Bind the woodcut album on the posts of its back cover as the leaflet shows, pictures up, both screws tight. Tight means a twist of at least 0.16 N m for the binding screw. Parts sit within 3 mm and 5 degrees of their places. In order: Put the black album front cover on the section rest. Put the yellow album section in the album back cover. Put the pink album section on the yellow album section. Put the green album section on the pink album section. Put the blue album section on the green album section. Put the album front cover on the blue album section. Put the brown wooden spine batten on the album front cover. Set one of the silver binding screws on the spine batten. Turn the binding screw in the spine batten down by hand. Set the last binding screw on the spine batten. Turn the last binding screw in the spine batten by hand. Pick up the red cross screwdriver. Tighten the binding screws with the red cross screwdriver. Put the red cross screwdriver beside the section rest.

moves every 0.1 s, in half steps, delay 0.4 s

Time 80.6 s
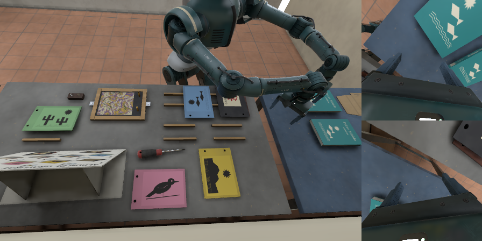C559 R628664358502600501434500575100e552618360 L661664386498600498565500424100e661618461

B511487423
B512487422
B512487423
B511487426
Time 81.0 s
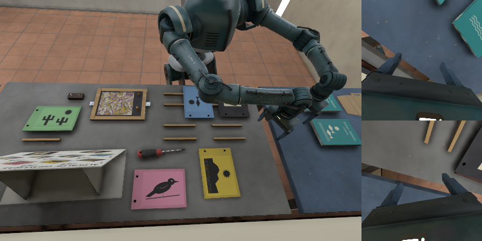C559 R605664338502600501449500586100e531618354 L643664359498600499550500414100e656618433

B510488432
L498498501500500500500 B509489439
L500500500 B508491447
B507493456
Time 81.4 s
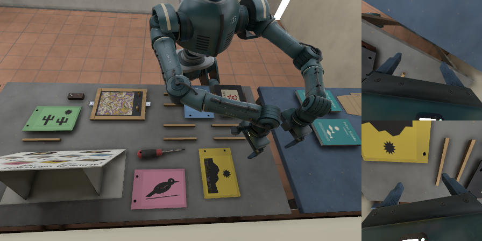C559 R572664319502600500471500596100e504618351 L613664330498600499529500404100e644618400

B505495467
B503496479
B502498491
hold
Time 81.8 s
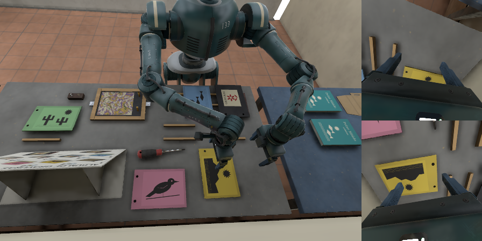C559 R542664309503600500489500599100e481618354 L585664313498600500510500401100e628618375

hold
hold
hold
L500500500
